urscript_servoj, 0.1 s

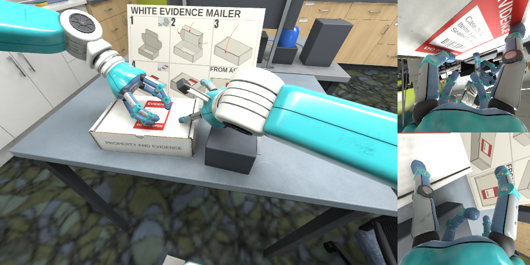R joints 40 7 -65 85 -3 -62 138, 484 66 91, 70 31 -64, 52 -84 16, 126, tips 0 -82 119, 72 0 123, 0 73 123, 17 0 79. L joints 43 52 -61 83 119 -60 -152, 421 185 108, -17 -73 -66, 94 8 -33, 99, tips 0 89 114, 30 0 123, 0 -23 123, -28 0 123. Torso joints 596. Base. Head 14 46. Camera 152 20 351, 68 17 -72, 24 -97 0
servoj([0.6915, 0.1283, -1.1301, 1.4796, -0.0535, -1.0764, 2.4041]) # right
rq_move(0) # right
set_thumb([0.000, -0.082, 0.119]) # right
set_index([0.072, 0.000, 0.123]) # right
set_middle([0.000, 0.073, 0.123]) # right
set_ring([0.017, 0.000, 0.079]) # right
servoj([0.7495, 0.9082, -1.0723, 1.4539, 2.0762, -1.0465, -2.6457]) # left
rq_move(55) # left
set_thumb([0.000, 0.089, 0.114]) # left
set_index([0.030, 0.000, 0.123]) # left
set_middle([0.000, -0.023, 0.123]) # left
set_ring([-0.028, 0.000, 0.123]) # left
set_torso([0.596])
set_base([0.000, 0.000, 0.0000])
set_head([0.2429, 0.8012])

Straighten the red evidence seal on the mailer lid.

servoj([0.6981, 0.1080, -1.1525, 1.4188, -0.1002, -1.1038, 2.4038]) # right
set_thumb([0.000, -0.064, 0.128]) # right
servoj([0.7254, 0.9240, -1.0580, 1.4353, 2.1039, -1.0974, -2.6835]) # left
rq_move(93) # left
set_thumb([0.000, 0.068, 0.123]) # left
set_base([0.000, 0.000, -0.0005])
